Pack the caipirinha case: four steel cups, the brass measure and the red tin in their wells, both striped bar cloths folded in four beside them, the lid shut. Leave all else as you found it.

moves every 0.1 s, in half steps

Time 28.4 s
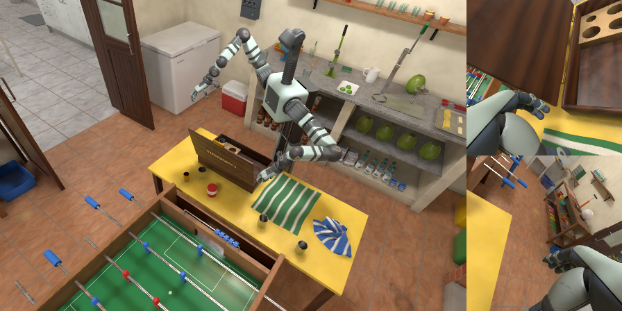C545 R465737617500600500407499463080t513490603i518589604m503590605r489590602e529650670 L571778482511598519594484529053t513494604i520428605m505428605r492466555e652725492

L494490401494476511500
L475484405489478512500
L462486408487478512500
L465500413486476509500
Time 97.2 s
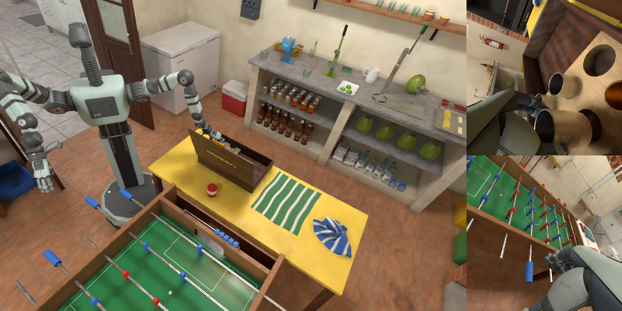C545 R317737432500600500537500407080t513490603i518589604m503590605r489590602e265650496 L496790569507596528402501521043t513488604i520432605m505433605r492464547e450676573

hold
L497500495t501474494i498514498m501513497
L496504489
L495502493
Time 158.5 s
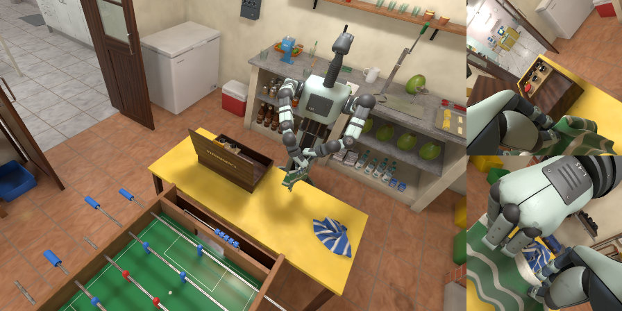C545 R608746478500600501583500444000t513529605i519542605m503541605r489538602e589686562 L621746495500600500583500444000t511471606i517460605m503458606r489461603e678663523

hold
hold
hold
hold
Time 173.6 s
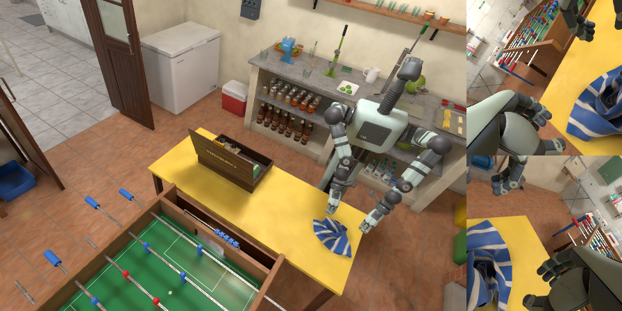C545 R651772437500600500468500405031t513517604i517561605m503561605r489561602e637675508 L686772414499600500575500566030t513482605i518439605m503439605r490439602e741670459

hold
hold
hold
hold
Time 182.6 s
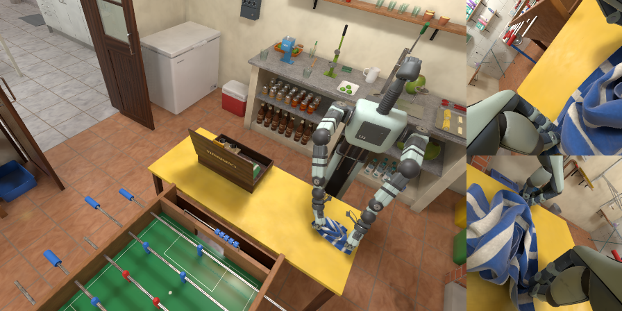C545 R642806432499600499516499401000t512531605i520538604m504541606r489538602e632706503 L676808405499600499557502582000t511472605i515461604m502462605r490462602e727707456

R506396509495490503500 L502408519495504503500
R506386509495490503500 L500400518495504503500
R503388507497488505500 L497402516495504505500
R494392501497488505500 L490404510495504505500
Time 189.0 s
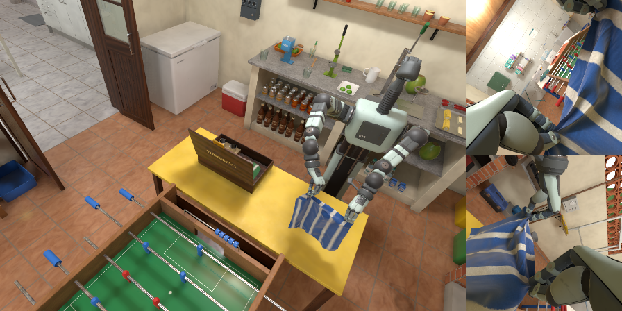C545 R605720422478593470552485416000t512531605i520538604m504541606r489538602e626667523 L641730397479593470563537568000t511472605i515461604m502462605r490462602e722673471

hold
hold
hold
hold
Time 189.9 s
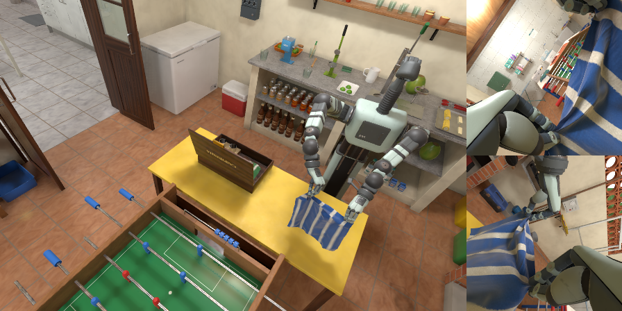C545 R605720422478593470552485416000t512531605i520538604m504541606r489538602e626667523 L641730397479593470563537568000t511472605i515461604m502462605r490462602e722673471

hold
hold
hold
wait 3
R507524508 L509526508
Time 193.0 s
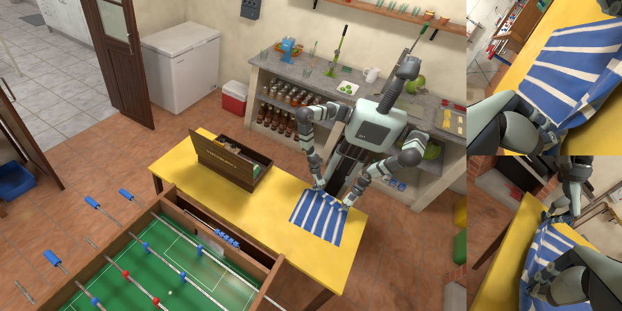C545 R656803496502600504550502414000t512531605i520538604m504541606r489538602e610694527 L688806464502600504567495574000t511472605i515461604m502462605r490462602e723694460

R528540541505500495500 L517522524505500497500
R522534533505498497500 L514520521505500497500
R516526524 L512520519
R510514512502500500500 L510512510
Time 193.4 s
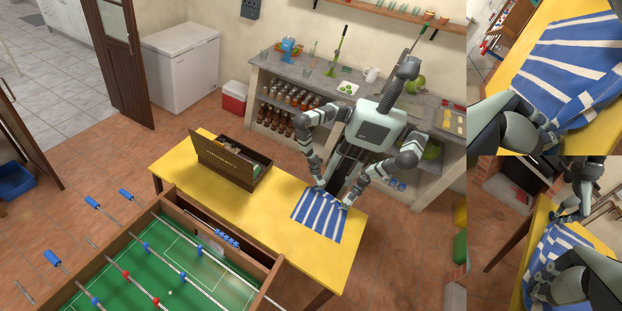C545 R661811503505600507551504414000t512531605i520538604m504541606r489538602e610703526 L691812469505600507567491574000t511472605i515461604m502462605r490462602e722699460

L505502503
L504500501
hold
R502498502 Lm502504498
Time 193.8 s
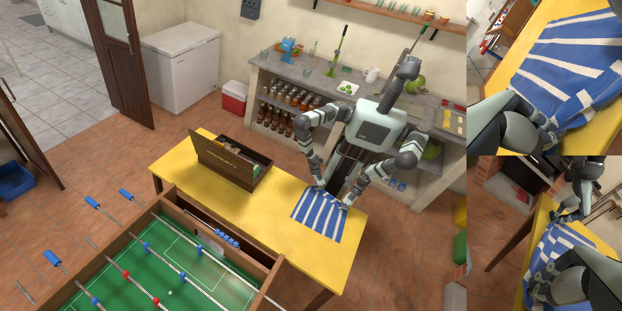C545 R661812504505600508551504414000t512531605i520538604m504541606r489538602e610703526 L691812469505600507567491574000t511472605i515461604m502462605r490462602e722699460

R501498504t502512496i497501500m500501499r499507501 L504498503t502490497i502503499m501497500r499493501
R499498506t501495499i498514502m500511499r499517501 L507498506t502504500i502488502m500483502r499483501
R498496510t501483499i499525502m500521501r499526501 L509496508t501513500i502476502m500476501r499476501
R498494512t502479500i499525500m500523500r500521499e491496514 L510496510t501517500i501476500m500480500r500480499
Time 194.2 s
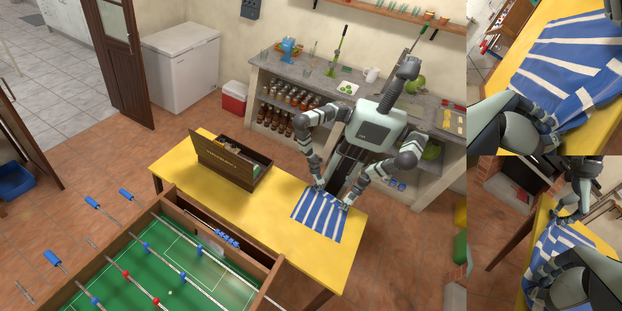C545 R660811505505600508551504414019t512523605i519554606m503555606r488558604e609703527 L692812470505600507567491574021t513478605i517446606m503444607r488443604e722699460

R496494511t501484500i499518499r501512499 L510496510t500512500i501483499m500487499r501488499
R496496511t500494500i499508499m500507499r501505499 L512494513m500493499r501494499
R495496513i499502500 L512494513
R495490513 L512492511
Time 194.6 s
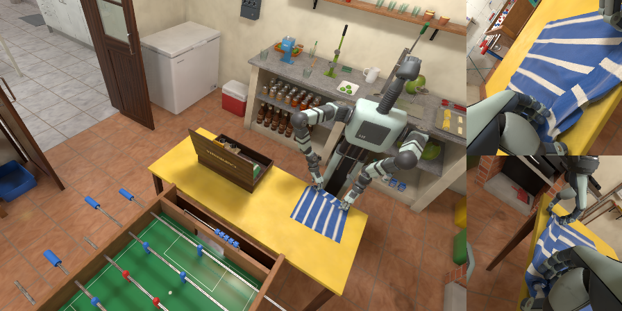C545 R659811508505600508551504414040t513513605i518566605m503566605r489566602e607703530 L694811473505600507567491574040t513487604i518435605m503434605r489434602e721699461

R496470509m500499500 L509474508
R500452502500502500500 L506454501500498500500
R497450495500510500500 L502452480498492502500
R492460488500520502500 L498462461495486503500
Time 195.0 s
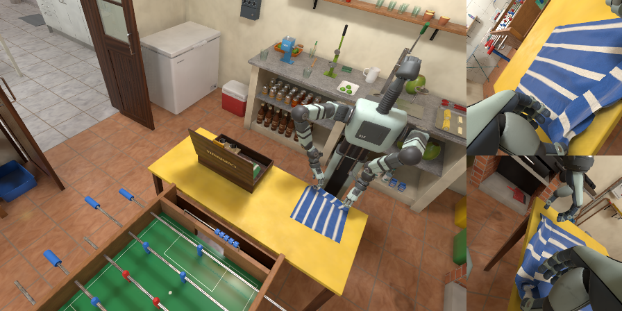C545 R657801507505600507546504411040t513513605i517566606m503565605r489566602e607695534 L695802470504600506564493576040t513487604i518435605m503434605r489434602e723692461

R486476481499528504500 L490474441491478504500
R484494476497532504500 L486490430489474506500
R483502474498534502500 L485512446493480505500
R481504472500534502500 L488530471496490501500
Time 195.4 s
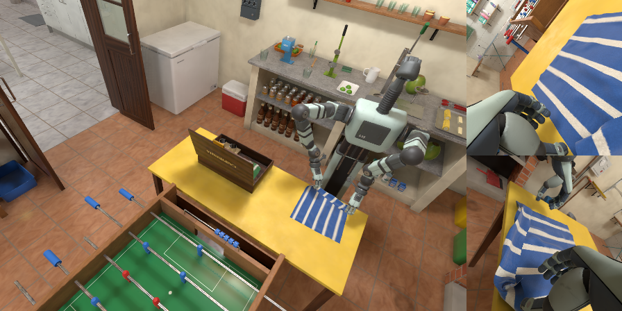C545 R653800502505600505523503403040t513513605i517566606m503565605r489566602e607693535 L691802458500600501551499586040t513487604i518435605m503434605r489434602e724691460

R482504470499534504500 L493536486
R482502470499536504500 L495534493
R482502470499536504500 L497522495
R482502468499534504500 L497508495
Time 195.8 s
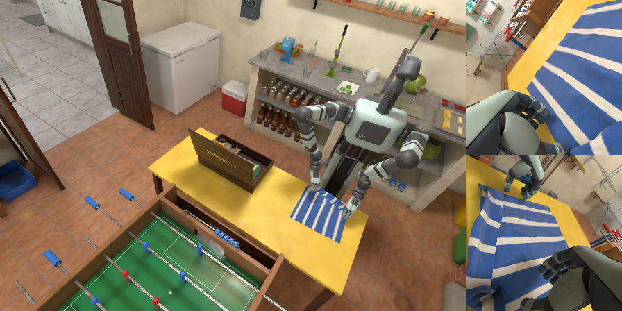C545 R648801495504600503495503400040t513513605i517566606m503565605r489566602e610693529 L690808455500600500551500586040t513487604i518435605m503434605r489434602e722697460

R482502470499534504500 L497502495
R479502471499536504500 L497500495
R477498475500536502500 L498500498
R474496478499534504500e522492474
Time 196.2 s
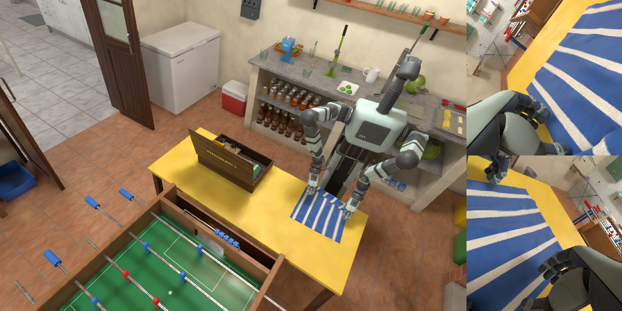C545 R643801488502600502469502405040t513513605i517566606m503565605r489566602e615690521 L689809454500600500551500586040t513487604i518435605m503434605r489434602e722697460

R473494484499534504500
R474498486497532504500
R482512490497524504500 L502498500
R491528496500514502500
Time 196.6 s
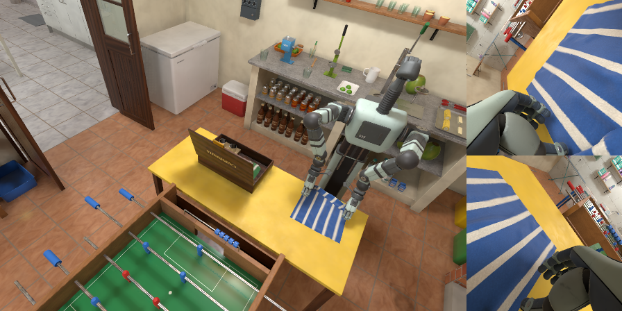C545 R638803485500600500450500413040t513513605i517566606m503565605r489566602e619691516 L689809454500600500551500586040t513487604i518435605m503434605r489434602e722697460

R496534499
R500534502500502500500
R502520502
hold
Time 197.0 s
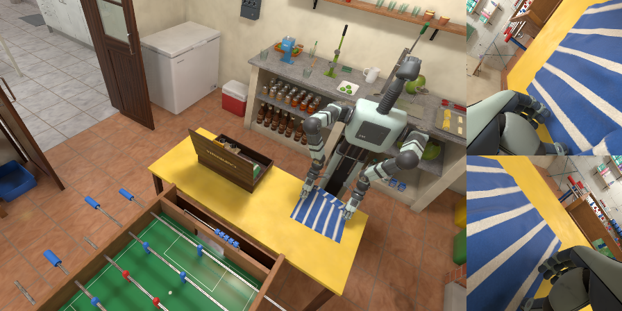C545 R637809485500600500449500414040t513513605i517566606m503565605r489566602e620697514 L689809454500600500551500586040t513487604i518435605m503434605r489434602e722697460

hold
R502498502
hold
hold
L500498500
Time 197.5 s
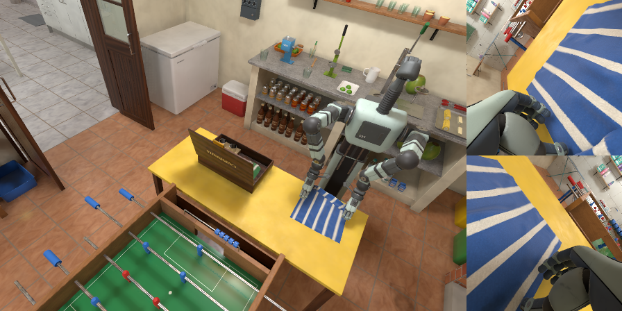C545 R637809485500600500449500414040t513513605i517566606m503565605r489566602e619697514 L689809454500600500551500586040t513487604i518435605m503434605r489434602e722697460

hold
L502498502
hold
hold
R499508494 L499508496
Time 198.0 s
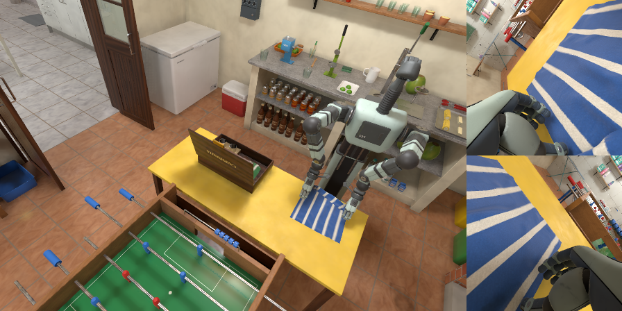C545 R637809485500600500449500414040t513513605i517566606m503565605r489566602e619697514 L688809454500600500551500586040t513487604i518435605m503434605r489434602e722697460

R499516487 L496518489
R500520490 L498522491
R503518496 L500520498
R502510502 L502510502
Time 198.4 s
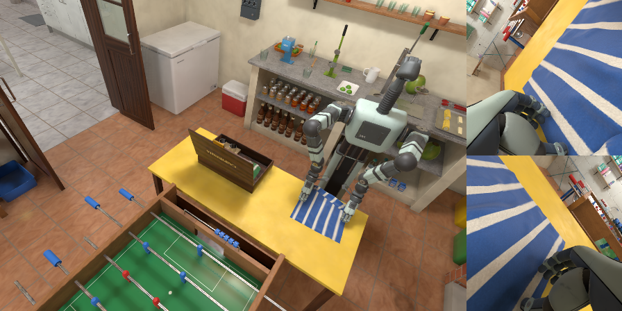C545 R637813483500600500449500414040t513513605i517566606m503565605r489566602e620701513 L688813452501600500551500586040t513487604i518435605m503434605r489434602e722701460

hold
hold
hold
L502500500
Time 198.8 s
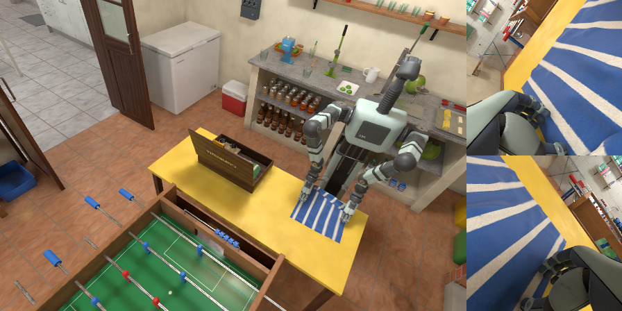C545 R636813483500600500449500414040t513513605i517566606m503565605r489566602e620701513 L688813453500600500551500586040t513487604i518435605m503434605r489434602e722702460

R502502498 L502502500
R502504500 L502504500
R504504501 L502506500
R502504502 L502506502
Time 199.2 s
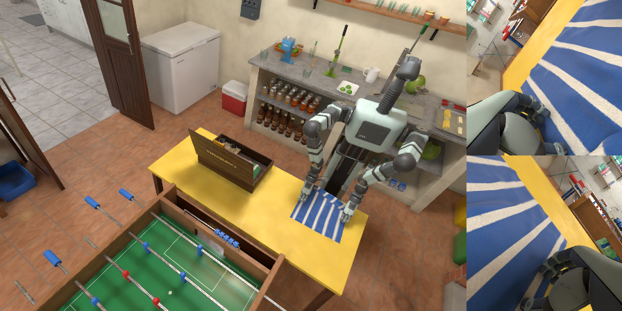C545 R637814483500600500449500414040t513513605i517566606m503565605r489566602e620702512 L688814453500600500551500586040t513487604i518435605m503434605r489434602e721702460

R502506502m500501500 L502504502
L502506502502500500500
Ri501500499
hold
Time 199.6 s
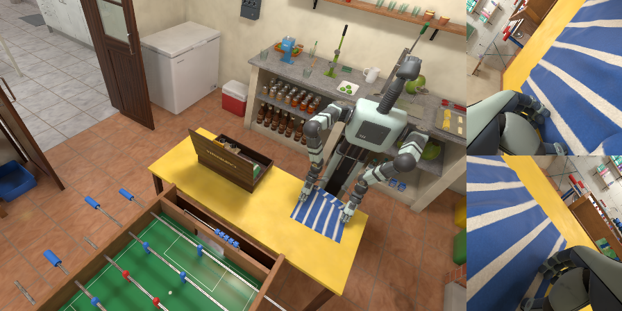C545 R637814483500600500449500414040t512513605i518566605m503565605r489566602e621702512 L687814453500600500551500586040t512487604i518435605m503434605r489434602e722703460

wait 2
Rt500502500i500499501m500499501r500498500 Lt500497500i500501501m500501501r500502500
Rt500505500i500496501m500496501r500495500 L504504503t500494500i500505500m500504500r500505500
Rr500495500 Lr500505500
Rt500505500i500495500m500495500r500494500 Lt500495500i500505500m500505500r500505500
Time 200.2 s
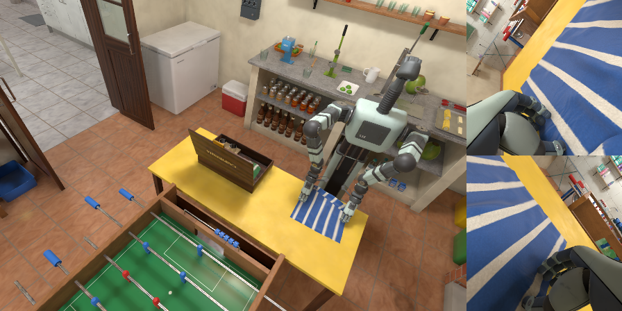C545 R636814483500600500449500414034t512516605i518563606m503563605r489562602e621702512 L687814453500600500551500586033t512484605i518438605m503438605r489438602e722703460

R503504505t500505500i500494500m500495500r500494500 L504504503t500495500i500505500m500504500r500505500
Rt500505500i500494500m500495500r500494500 Li500505500m500504500r500505500
Rt500505500i500494500m500495500r500494500 Lt500495500i500505500m500504500r500505500
Rt500506500i500494500m500495500r500494500 Lt501495500i500505500m500504500r500506500
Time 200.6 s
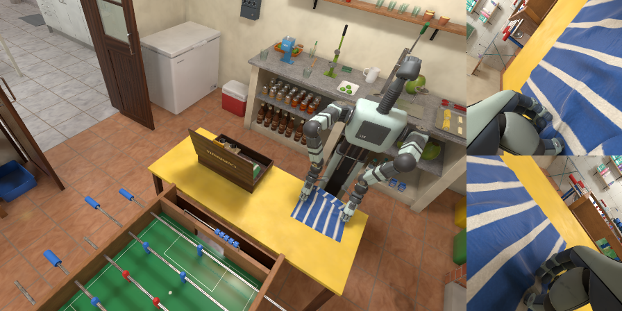C545 R637814483500600500449500414024t512520605i518557606m503557605r489554603e621702512 L687814453500600500551500586025t512480605i518443605m503442605r489444602e722703460

Rt500506500i500494500m500495500r500494500 Lt501495500i500505500m500504500r500506500
Rt500506499i500494499m500495500r500494500 Lt500495500i500505500m500504500r500506500
Rt500507499i500493499m500495500r500494500 Lt500495500i500505500m500504500r500506500
Rt500506500i500494500m500495500r500494500 Lt500494500i500505500m500504501r500506500
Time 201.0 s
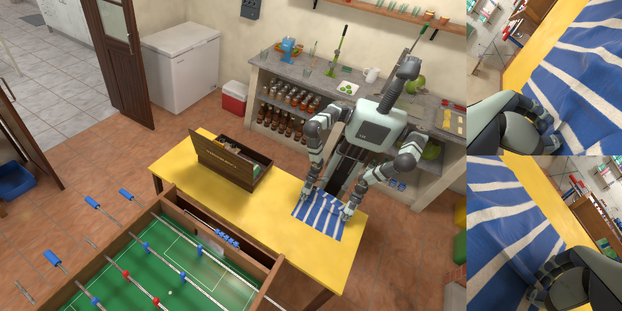C545 R637814483500600500449500414011t512526604i518550605m503550605r489547603e621702512 L687814453500600500551500586015t512476605i518448606m503447605r489452603e722702460

Rm500495500r500494499 Lt500494500i500506500m500504501r500506500
Rt501505500i500495500m500496500r500494499 Lt500493500i500506500m500505500r500506500
R502506502t501507499i500494499m500495500r500494500 Lt500493500i500506500m500506500r500506500
Rt501506499i500493499m500495500 Lt501493500i500506500m500506500r500506499
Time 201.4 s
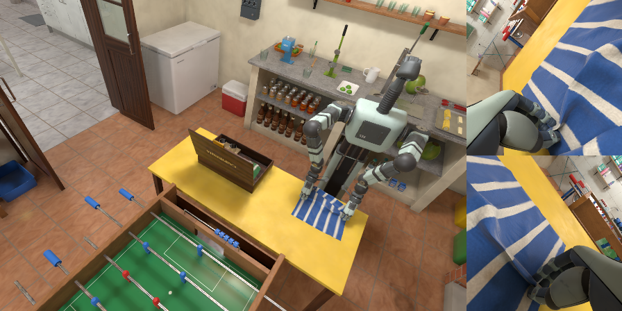C545 R637814483500600500449500414004t512529605i518546606m503546605r489540602e621702512 L688814453500600500551500586004t512470606i518454606m503453606r489459603e722702460

Rt500503499i499494499m500494500 L502504500t501492499i500507499m500506500
R500504500i499494499m500495500 Lt501496499i500507498m500506499
Rm500494500 Lm500507499
Rt500507498i500498499m500499499 Lt501489497m501503498
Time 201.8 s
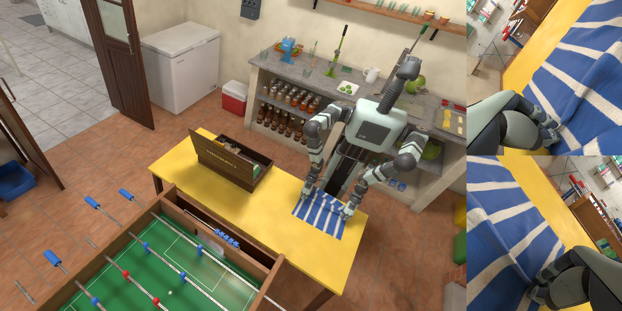C545 R637814483500600500449500414000t513528605i518540605m503541606r489539603e621702512 L687814452500600500551500586001t512471606i518458605m503457606r489462602e722702460

Rt501514496i500496498m501498498 L505504503t501482495i499506498m501503498
Rt502520493i499493497m501497497 Lt502477492i499509496m501504497
Rt502520493i499492497 Lt502478492
Li498511495m500506497
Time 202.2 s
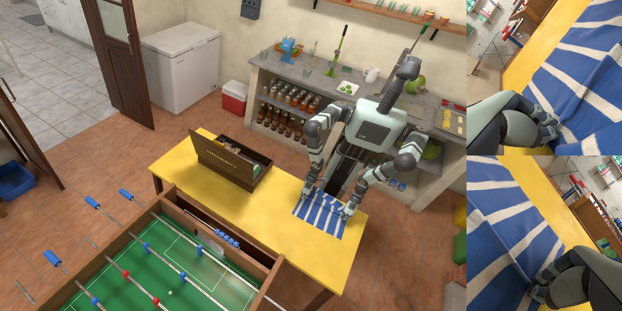C545 R637814483500600500449500414000t513529605i518540605m504542605r489539603e621702512 L688814453500600500551500586000t513466605i520456606m503456606r489462602e722702460

R502504502m500495498
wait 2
Rt501520493
R502498502 L502498500
R502478502 L502476500
